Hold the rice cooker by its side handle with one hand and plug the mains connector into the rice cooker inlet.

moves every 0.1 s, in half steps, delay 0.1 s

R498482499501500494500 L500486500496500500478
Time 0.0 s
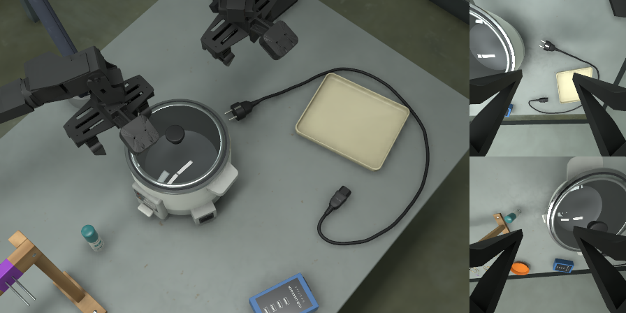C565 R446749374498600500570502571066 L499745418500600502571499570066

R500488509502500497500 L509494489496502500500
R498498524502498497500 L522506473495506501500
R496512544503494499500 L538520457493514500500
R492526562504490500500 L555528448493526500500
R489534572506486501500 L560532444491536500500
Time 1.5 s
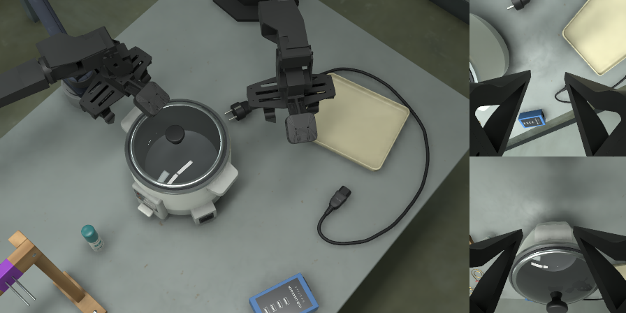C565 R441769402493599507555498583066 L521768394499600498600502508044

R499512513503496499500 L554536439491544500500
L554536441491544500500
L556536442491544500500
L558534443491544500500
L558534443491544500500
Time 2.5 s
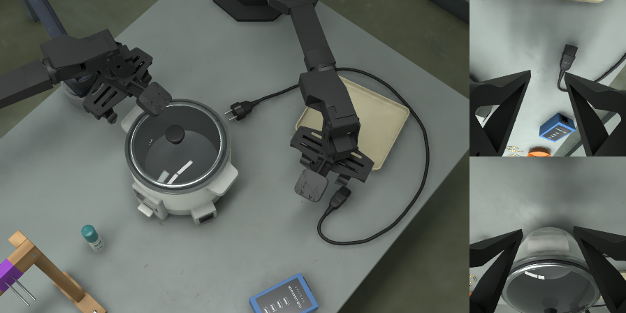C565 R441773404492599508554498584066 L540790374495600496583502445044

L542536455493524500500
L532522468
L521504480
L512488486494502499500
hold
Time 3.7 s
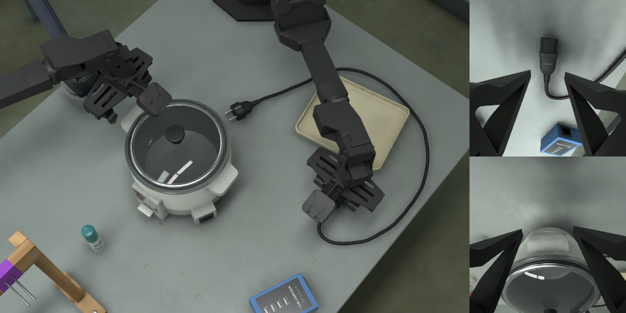C565 R441773404492599508554497584066 L545802368494600497574503433044

R517514487 L510478503483500497500
R526508483505504496500 L512488500485500498500
R530500485 L510498499
R527494485 L508504498491500500500
R522488490503500495500 L506498497494500499500
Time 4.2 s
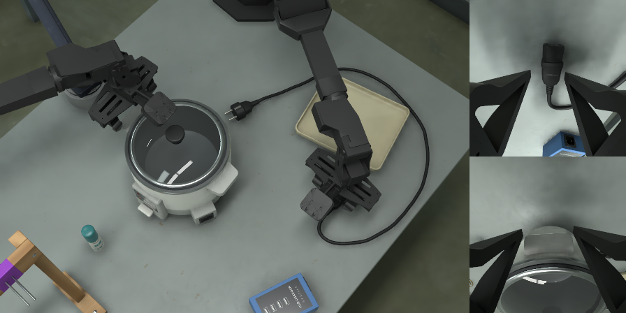C565 R443777402492599509556497583066 L545807370493600493574500433044

R517482494503500495460 L507484495494500499460
R513482498503500495460 L507484495496500500460
R510482499503500495460 L506484497496500500462
R510482499501500494490
R510482499501500494490
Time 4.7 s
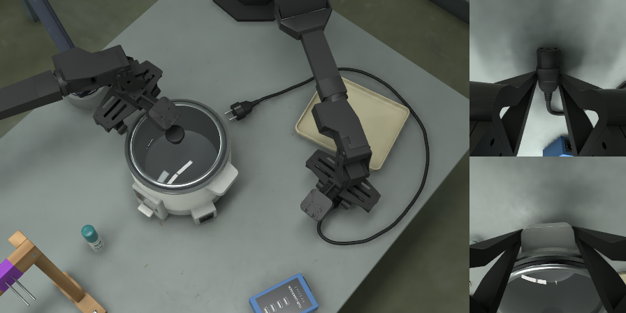C565 R445778401492599510556496583062 L546809370493599492574500432024

R510482499501500494490
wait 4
R502478480501492494500 L491464500494496499500
R495474465502484492500 L476446505492492498500
R486474448502472492500 L459438523494484499500
R482474435501464489500 L446434538494478499500
R485474425501460489500 L438436548492474498500
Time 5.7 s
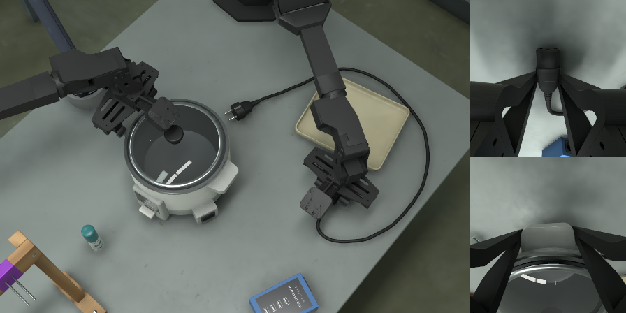C565 R443778399492599510550496587062 L544809372493600493577501436023

R489474418502458488500 L437448554492470498500
R494476414502458488500 L440466556492470498500
R494474414501458487500 L445480552492470498500
R499474414501458487500 L456488541492476498500
R503472414501458487500 L465488529492484498500
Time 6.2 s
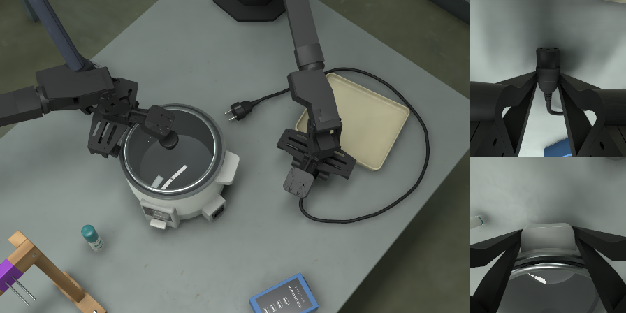C565 R438778389490599509520494598062 L533807384495600493588501453023

R506472416501460487500 L479482513
R510470418501460487500 L489474503491496500523
R513470420501458487500
R517470422502458488500 L495470493494498499500
R522474425502456488500 L500468491502498497500
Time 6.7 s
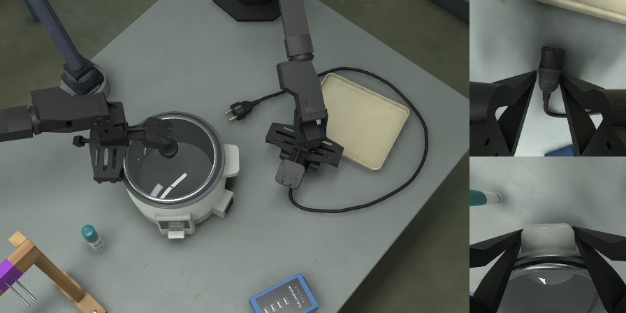C565 R437779376490599507489492599062 L528809389495600492591501460033

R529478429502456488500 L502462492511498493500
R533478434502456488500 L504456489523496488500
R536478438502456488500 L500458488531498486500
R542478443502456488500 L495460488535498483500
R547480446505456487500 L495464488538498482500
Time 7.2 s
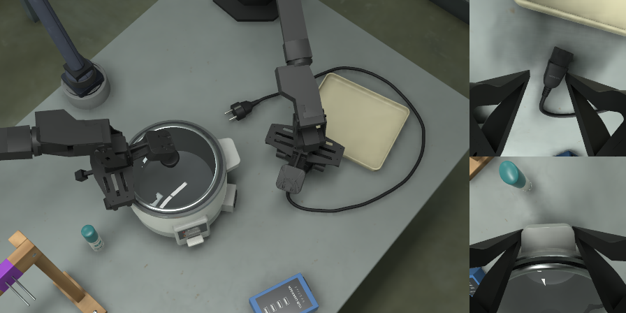C565 R440778363490599505459491591062 L529806389500600504593502462046

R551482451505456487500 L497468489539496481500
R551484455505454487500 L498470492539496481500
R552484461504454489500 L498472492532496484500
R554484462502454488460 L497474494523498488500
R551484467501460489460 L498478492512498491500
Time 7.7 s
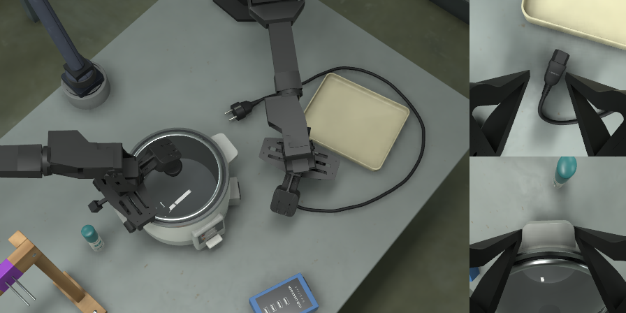C565 R446778353492600505433491573065 L529803389510594532594502465046

R546484471501466489460
R534484489502476492490
R524484507504486493490 L498482492
R517484519504492493490
hold
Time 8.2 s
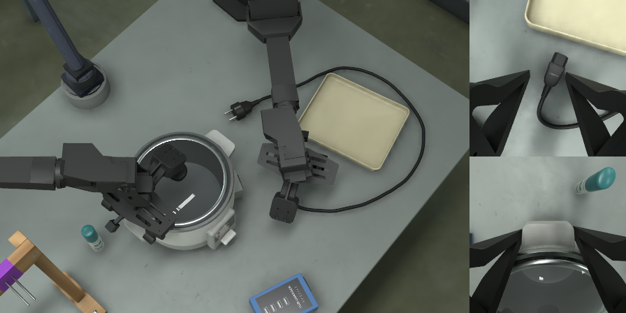C565 R452778346492600504419491558063 L529802389513591539594502466046

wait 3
L498476492494510499500
L500472493491520500500
L502476492491534500500
L505476491489542499500
L506480490487546499500
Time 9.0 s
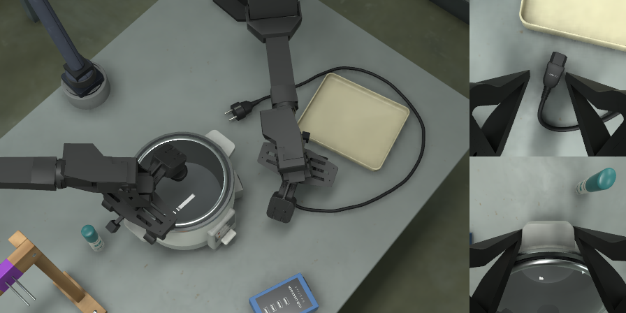C565 R452778346492600504419491557063 L530804389515591539591502459046

L506492490488544498500
L504506493491534500500
L502514497494522499460
L499504495496512500460
L499490495494506499460
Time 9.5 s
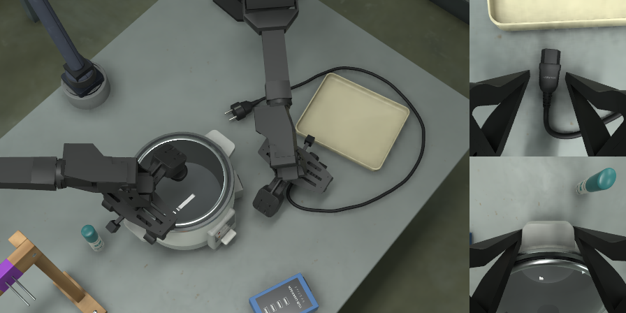C565 R452778346492600504419491557063 L531809390523592532578502437046

L502490492494504499463
hold
hold
hold
hold
R513484514502498492500 L515456511494496499500
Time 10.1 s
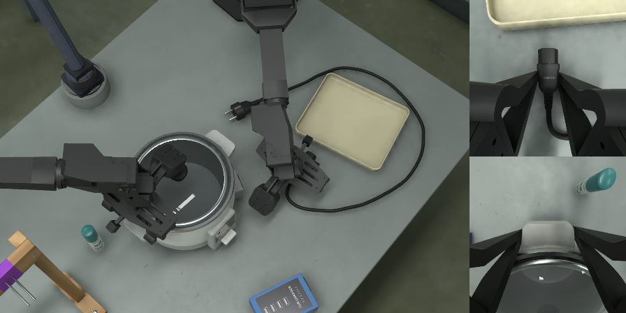C565 R452778346492600504419491557063 L530810390524592532576502435024

R511484509 L524424527493490500500
R510484506501500494500 L533398547495476501500
L538378554493462500500
L538378559493452500500
L532382560495448501500
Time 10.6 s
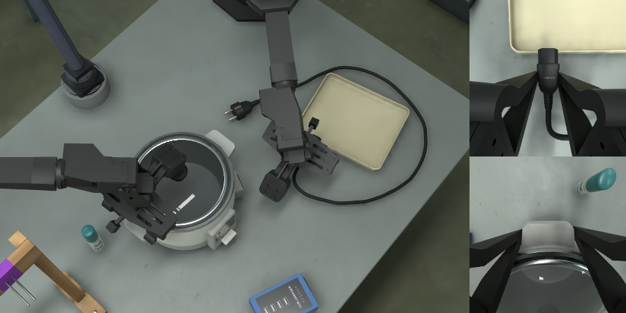C565 R452778346492600504418491557063 L534800397520592535583503444023

L527384562495448501500
R511484509 L522386563495448501500
R515484518504496493500 L517386567496448500500
R519484527504492493500 L511388569496446500500
R523484532505490491500 L507392573497446501500
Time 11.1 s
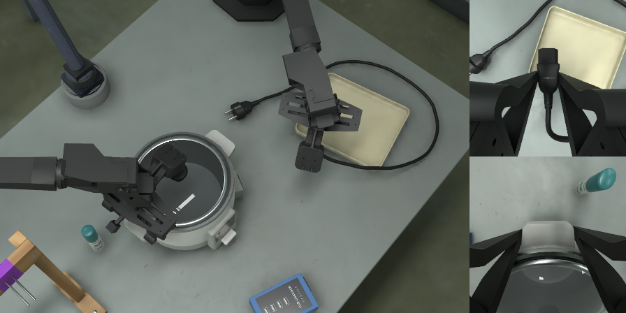C565 R452778346492600504418491557063 L538784409506591541597504476023

R529484535505488491500 L500398576496448502500
R533486539505486491500 L494402579496448502500
R533486542505486491500 L488406581496448502500
R532484544505486491500 L484410585497448501500
R532484548505486491500 L479414589497448501500
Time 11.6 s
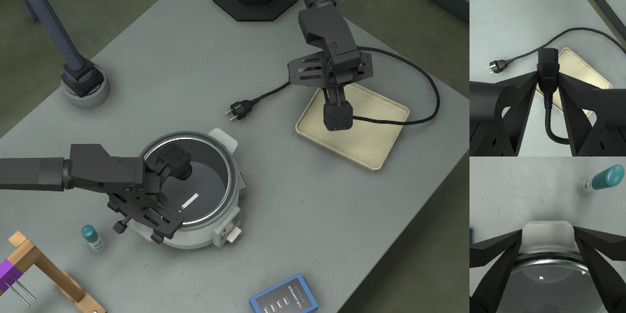C565 R455778346492600504416491554063 L537769423490591541599506512023

R533484551505484491500 L475422596497448501500
R532482553505484491500 L470432600497448501500
R529482554505482491500 L469446602497448501500
R528482555 L468462604497448501500
R527482554504482493500 L467478601497448501500
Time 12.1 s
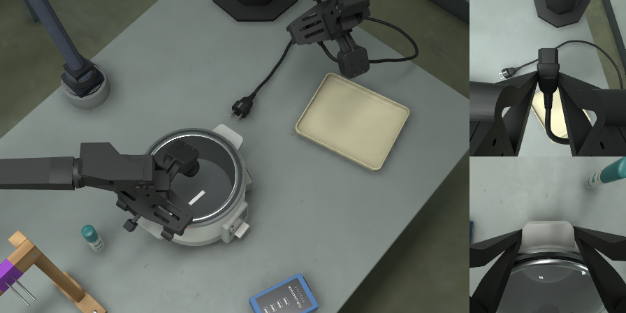C565 R459778347492600503414492551063 L531758441475590537589506545023

R524482555 L468496597496448502500
R520482553 L464522574496448502500
R515482550 L464548546497448501500
R512484539504490493500 L467568506499450502500
R509484528504492493500 L472576472501450503500
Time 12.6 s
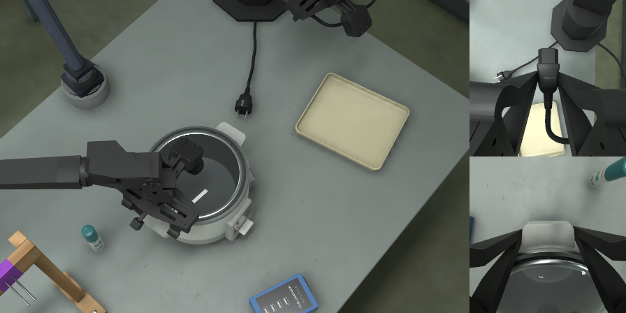C565 R461777347492600503413491549063 L525762456463589526568506573023

R510484527 L479574444501450503500
L484570427501450503500
R508484526504494493500 L489562411499450502500
L488554401498450503500
L486552395498450503500
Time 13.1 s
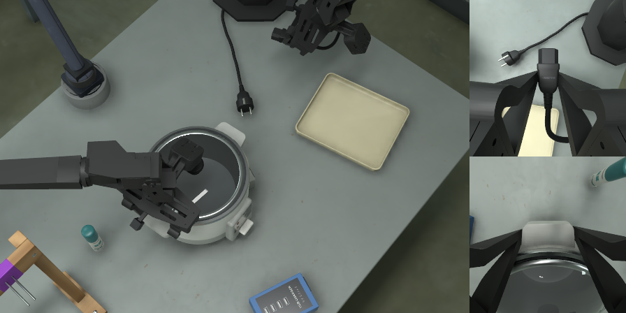C565 R461777347492600503413491549063 L522777445455588514538505592023

L486548391496450502500
L486546391497450501500
L487544389497452501500
L487538389497450501500
L486534388496450500500
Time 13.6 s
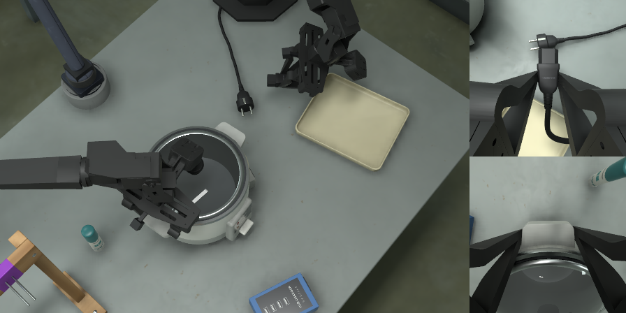C565 R461777347492600503413491549063 L519788426451587499504503600023

L486530388495450501500
L485528385495452501500
L483528380496454502500
L483528377497458501500
L478524386496472500500
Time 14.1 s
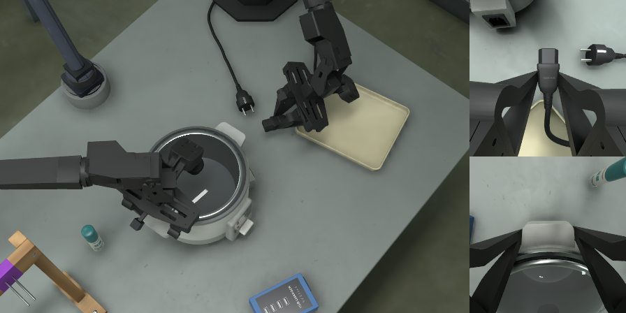C565 R461777347492600503413491549063 L517797406453587484471502596023

L478516402
L482504430
L491494456
hold
hold
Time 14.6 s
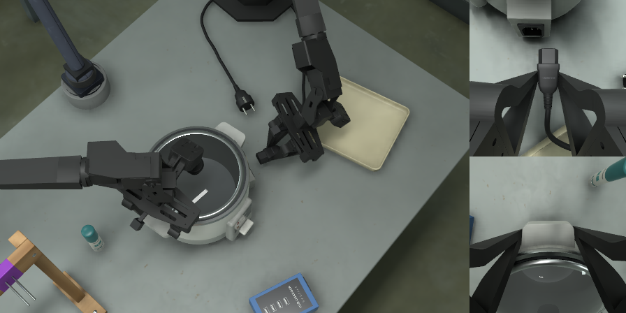C565 R461777347492600503413491549063 L514802393455587480463502593023

hold
L498484471495500497500
L498486460
L497488452496502495500
L495488456496504495500
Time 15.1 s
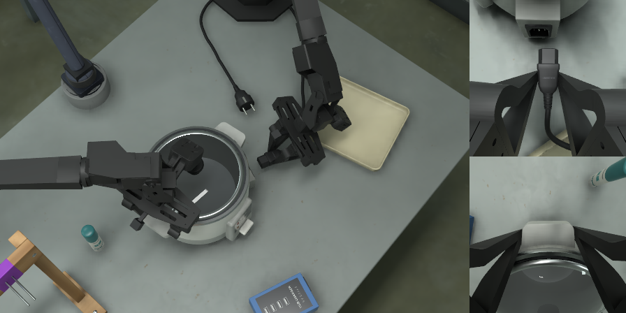C565 R461777347492600503413491549063 L515803391456588480462502593023

L493486464
L489484471495502497500
L488480477
L486480480494500499500
L488480481
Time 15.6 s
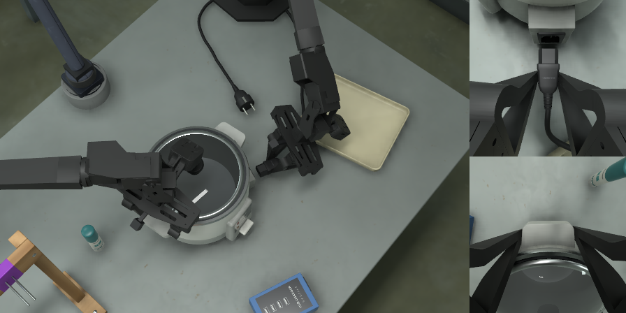C565 R461777347492600503413491549063 L514803387457588481463502593023

hold
hold
hold
L492476491491498495500
L488472493491496492500
L483474493
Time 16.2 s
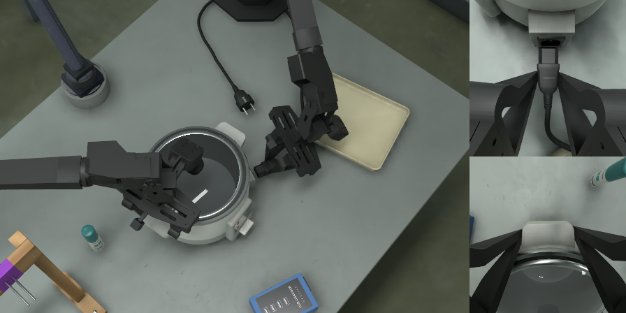C565 R461777347492600503413491549063 L513803386458588480463503593023

L481470489
L486472488
hold
hold
hold
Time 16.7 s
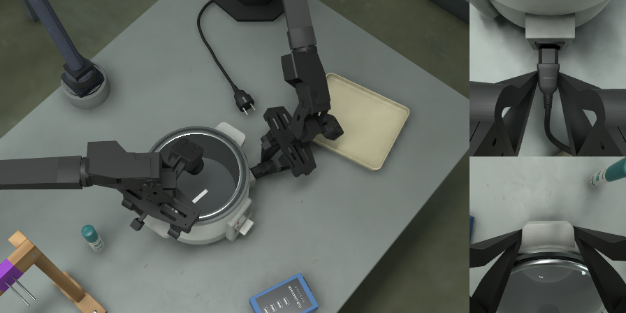C565 R461777347492600503413491549063 L511804386460589479462505592023

L496468495495500501500
L498466496494500506500
L495466497
L496468495
L495470493
L492470491
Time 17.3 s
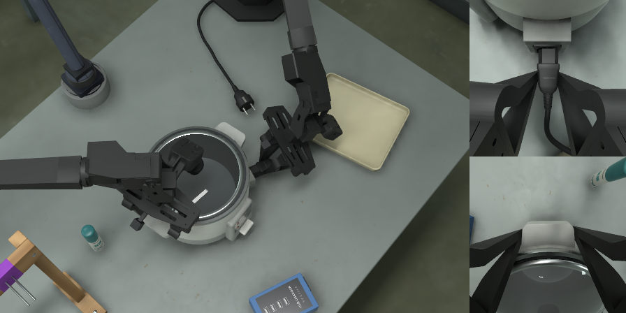C565 R461777347492600503413491549063 L511804387458588480462503593023

L490470490
L485470489491498500500
L484470488
L480470486
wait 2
L480466486
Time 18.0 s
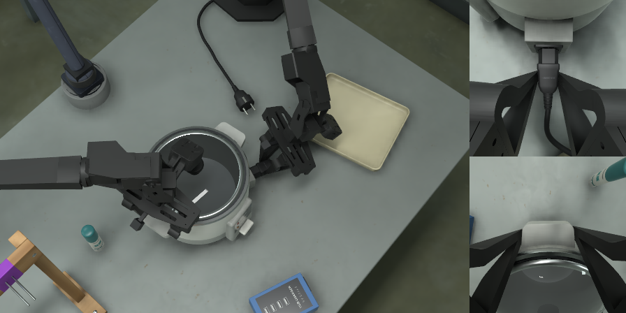C565 R461777347492600503413491549063 L511804386458588479461504592023

L481464485491502500500
L481462485
L479462484489502499500
L478460483
L473460482
L469460482
L464462479
L457464478
L454466476488502500500
hold
L454466476488502500500
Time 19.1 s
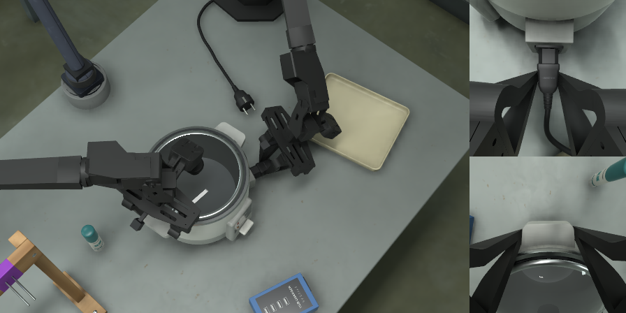C565 R461777347492600503413491549063 L510804386460589478460504592023

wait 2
L464466482488506505500
L473464487491510508500
L471462486
R507482527 L468462484491510508500
L462462478
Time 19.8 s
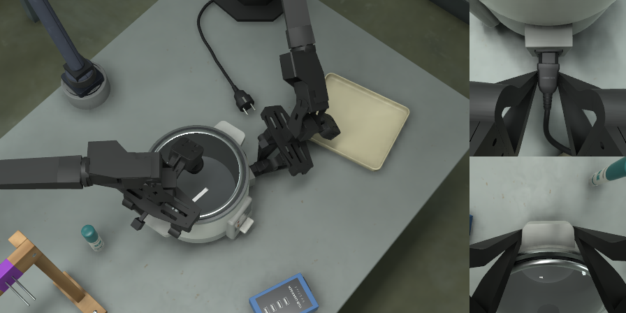C565 R461778348492600503413491548063 L509803387458588479462504593023

L453462473490508506500
L447462472
L442464472
L438464471
L436466470
L436466470
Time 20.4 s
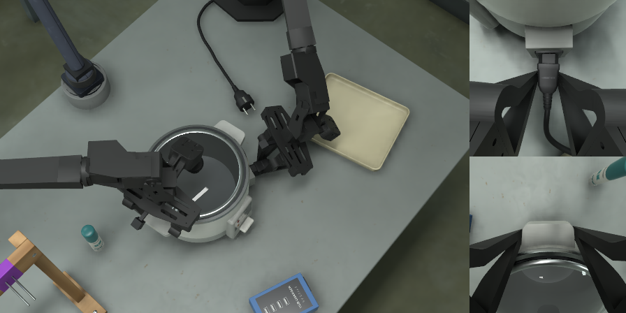C565 R461778348492600503413491548063 L509803386457588480463503593023

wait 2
R508484534504494493500 L433466473492508502500
R508486546506492494500 L429466475
R508488558507490492500 L417476480492510507500
R509488569508488493500 L403480484490514510500
R508490578508486493500 L384452473485516505500
R509492588509484492500 L371430468483518502500
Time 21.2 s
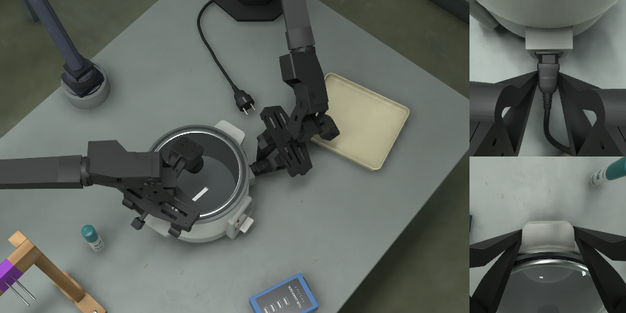C565 R461778348492600503413491548063 L509803386457588480463503593023

L376462480488518509500
L381492490489520519500
L378464476486520513500
L375434465485518503500
R509492588 L380460475490518506500
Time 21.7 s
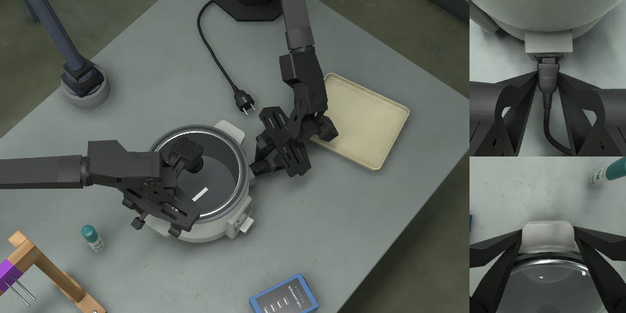C565 R461778348492600503413491548063 L508804386456587479463504593023

L385490487491520516500
L379462477487520511500
L375434468485516503500
L383460479490516506500
L388488491491518516500
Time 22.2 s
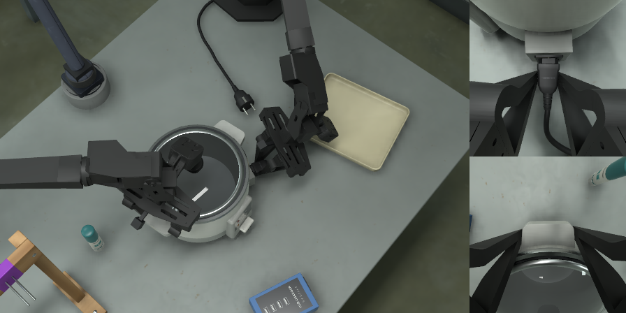C565 R461778348492600503413491548063 L508803386456588479463503593023

L381460483487520511500
L375432472486516501500
L380460484492518507500
L384488494491520516500
L377462481487520511500
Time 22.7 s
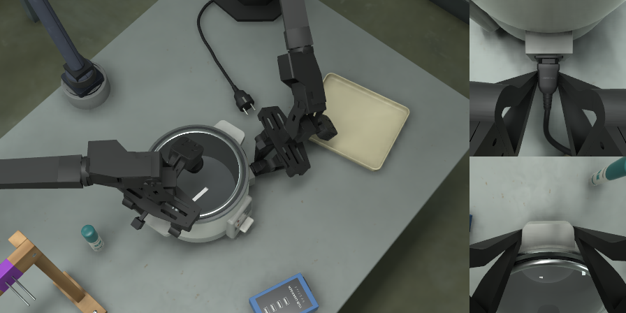C565 R461778348492600503413491548063 L508803386458588480462503592023

L373434469486518501500
L375460477492518507500
L378488488493520517500
L371460477487520511500
L364434468485518503500
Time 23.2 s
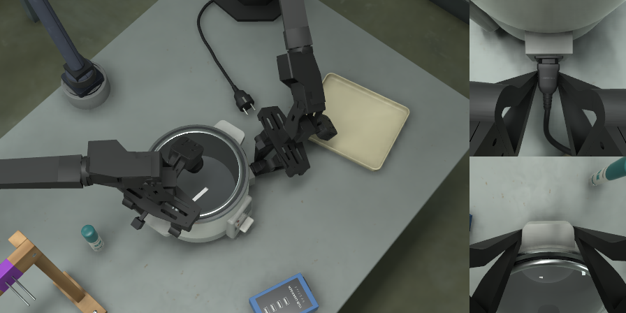C565 R461778348492600503413491548063 L508803386457588480463503593023

R509492588 L368462477491518508500
L370490486490520517500
L366460476487520511500
L362428467485518503500
L367456479491518508500
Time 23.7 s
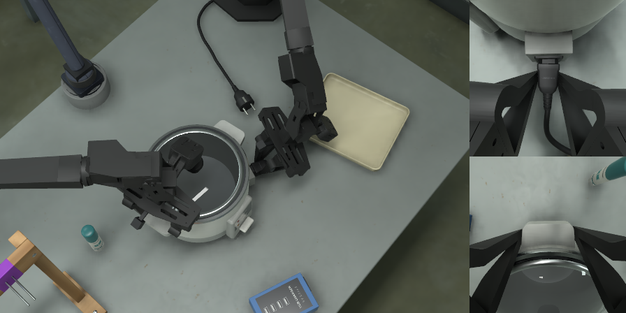C565 R461778348492600503413491548063 L508804386456587479463504593023

L372486491490520517500
L369458480486522513500
L366430469485518503500
L371456479491518508500
L377484490491520516500
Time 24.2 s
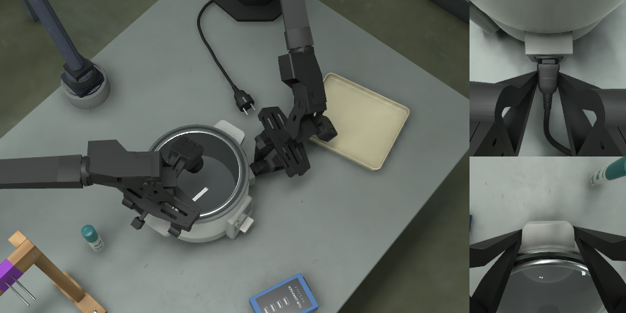C565 R461778348492600503413491548063 L508803386457588479462503592023

L375456477486522513500
L372428466485518503500
L377458478491518508500
L381488487490520517500
L375462477486522513500
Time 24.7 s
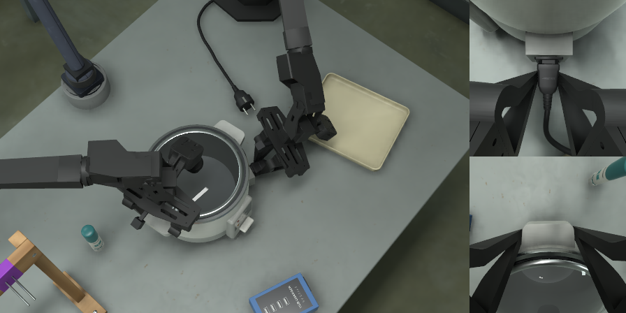C565 R461778348492600503413491548063 L508803386458589480462503592023

L370434465485518503500
L376462475489518507500
R509492586 L387494488492518518500
R509488569508488493500 L405482480488516514500
R507486552507490492500 L426460472487510506500
